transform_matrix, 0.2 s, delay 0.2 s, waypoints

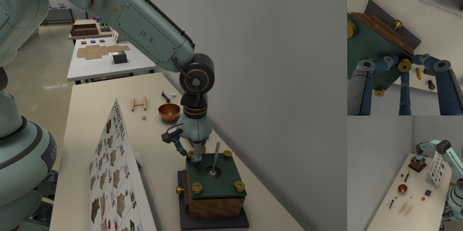R 500 -283 904, 0 0 -100, 23 97 0, 31, tips 0 -23 147, 20 12 147, -20 12 147. Base. Camera 314 -606 1303, 30 76 -57, 93 -37 -1
matrix: -0.974 0.225 0.002 0.500 0.225 0.974 -0.003 -0.283 -0.002 -0.002 -1.000 0.904; gripper: 0.031; thumb: 0.000 -0.023 0.147; index: 0.020 0.012 0.147; middle: -0.020 0.012 0.147
base: 0.000 0.000 0.000

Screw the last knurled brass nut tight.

matrix: -0.776 -0.631 -0.001 0.500 -0.631 0.776 -0.001 -0.283 0.001 0.000 -1.000 0.903; gripper: 0.020; thumb: 0.000 -0.017 0.147; index: 0.016 0.009 0.147; middle: -0.015 0.009 0.147
base: 0.000 0.001 0.000
